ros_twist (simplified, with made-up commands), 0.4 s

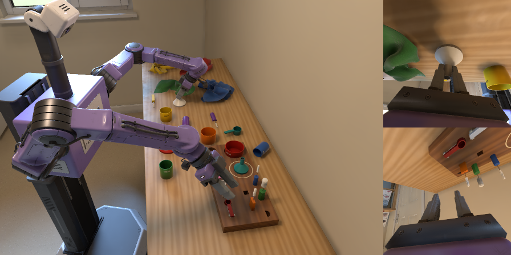R 661 -205 182, 69 -14 -71, 20 98 0, 37. L 354 519 53, -50 2 -87, -3 -100 0, 19. Base. Camera 634 -765 844, -13 78 -61, 99 16 0

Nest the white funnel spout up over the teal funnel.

right_twist: {linear: {x: 0.000, y: 0.000, z: 0.000}, angular: {x: 0.00, y: 0.00, z: 0.00}}
right_gripper: {position: 0.037}
left_twist: {linear: {x: 0.024, y: -0.038, z: 0.064}, angular: {x: 0.02, y: 0.00, z: 0.18}}
left_gripper: {position: 0.000}
cmd_vel: {linear: {x: 0.000, y: 0.000}, angular: {z: 0.000}}
